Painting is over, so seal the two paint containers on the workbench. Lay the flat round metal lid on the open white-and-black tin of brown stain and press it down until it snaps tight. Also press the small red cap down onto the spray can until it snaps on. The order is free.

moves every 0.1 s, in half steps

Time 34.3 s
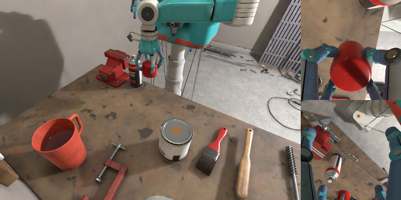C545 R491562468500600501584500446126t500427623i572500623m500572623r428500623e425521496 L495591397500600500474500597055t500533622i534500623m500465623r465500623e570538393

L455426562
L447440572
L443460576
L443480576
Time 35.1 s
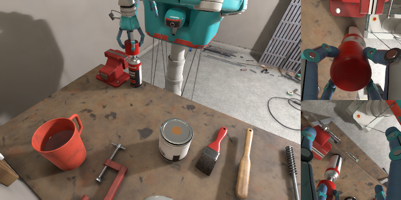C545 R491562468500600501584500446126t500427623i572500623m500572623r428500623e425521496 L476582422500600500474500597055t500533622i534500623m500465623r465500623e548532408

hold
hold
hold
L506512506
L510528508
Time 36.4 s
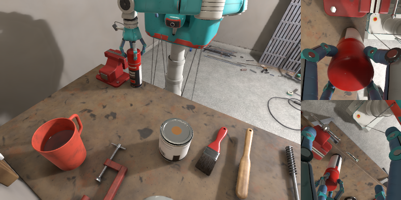C545 R491562468500600501584500446126t500427623i572500623m500572623r428500623e425521496 L478593422500600500474500597059t500535623i536500623m500463623r464500623e549537406

hold
L501504503
L501510503
L501514503
L501518503
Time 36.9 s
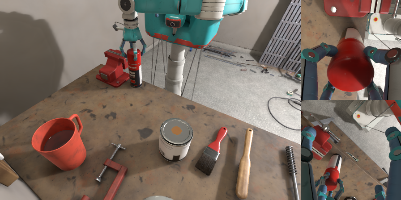C545 R491562468500600501584500446126t500427623i572500623m500572623r428500623e425521496 L478594422500600500474500597059t500535623i536500623m500463623r464500623e549537406

L499520502
L501522503
L501522503
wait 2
L501510503
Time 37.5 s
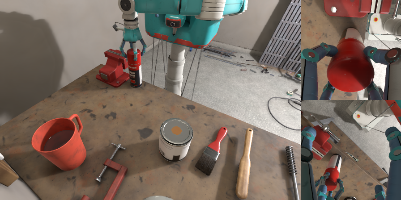C545 R491562469500600501584500446126t500427623i572500623m500572623r428500623e425521496 L478594422499600500474500597059t500535623i536500623m500463623r464500623e549538405

L501500503
L499494502
L501490503
L501490503
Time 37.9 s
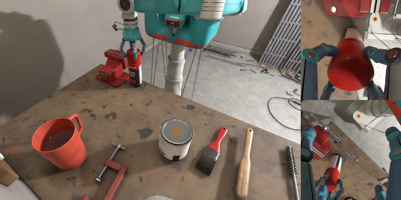C545 R491562468500600501584500446126t500427623i572500623m500572623r428500623e425522496 L478593422500600500474500597059t500535623i536500623m500463623r464500623e549537406

hold
hold
hold
L501498503t500487496i481500494m500520494r519500494
L501500503t500500499i499500500m500501500r501500500
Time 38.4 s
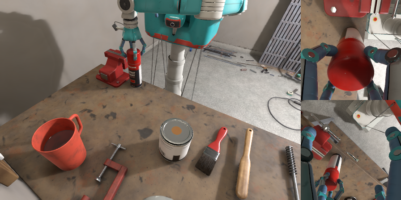C545 R491562468500600501584500446126t500427623i572500623m500572623r428500623e425521496 L478593422500600500474500597060t500536623i536500623m500463623r463500623e549537406

Lt500501500i501500500m500499500r499500500
L502498501t500502500i502500500m500498500r498500500
Lt500503500i503500500m500497500r497500500
Lt500507500i508500500m500493500r493500500
Lt500509500i508500500m500492500r491500500
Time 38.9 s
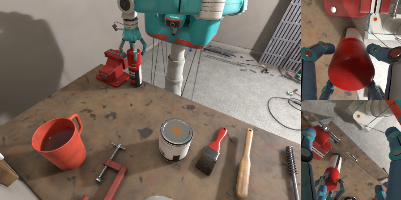C545 R491562468500600501584500446126t500427623i572500623m500572623r428500623e425521496 L478593422500600500474500597072t500542623i542500623m500457623r458500623e549537406

Lt500506501m500494500r494500500
hold
L501500503m500499500
hold
hold
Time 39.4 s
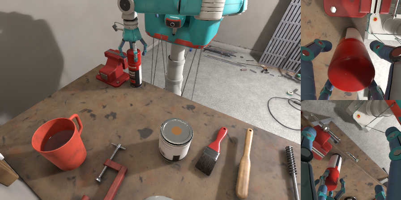C545 R491562468500600501584500446126t500427623i572500623m500572623r428500623e425521496 L478594422500600500474500597080t500547624i546500623m500453623r453500623e549538406

hold
L502476501
L502450501
L502426501
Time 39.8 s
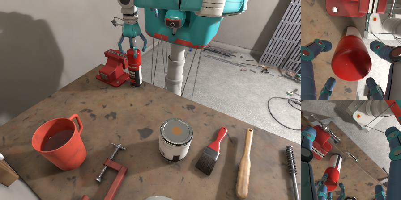C545 R491562468500600501584500446126t500427623i572500623m500572623r428500623e425521496 L478587422500600500474500597080t500547624i546500623m500453623r453500623e549535406

L501412503
L501410503
L501420503
L501442503
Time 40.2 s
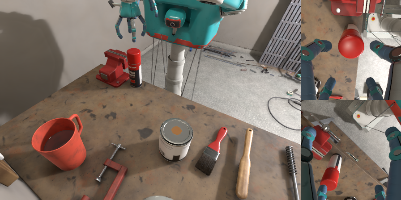C545 R491562468500600501584500446126t500427623i572500623m500572623r428500623e425521496 L478569422500600500474500597080t500547624i546500623m500453623r453500623e549526409

L501464503
L502484501
L502494501
hold
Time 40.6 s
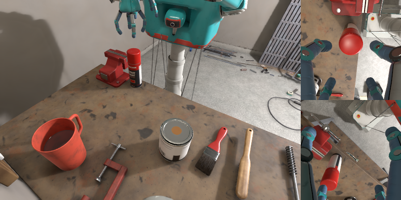C545 R491562468500600501584500446126t500427623i572500623m500572623r428500623e425521496 L478566422500600500474500597080t500547624i546500623m500453623r453500623e549524410

hold
hold
hold
hold
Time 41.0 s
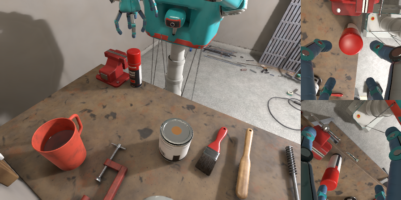C545 R491562468500600501584500446126t500427623i572500623m500572623r428500623e425521496 L478566422500600500474500597080t500547624i546500623m500453623r453500623e549524410

hold
hold
hold
hold
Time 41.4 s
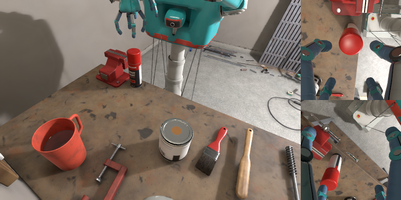C545 R491562468500600501584500446126t500427623i572500623m500572623r428500623e425521496 L478566422500600500474500597080t500547624i546500623m500453623r453500623e549524410

done
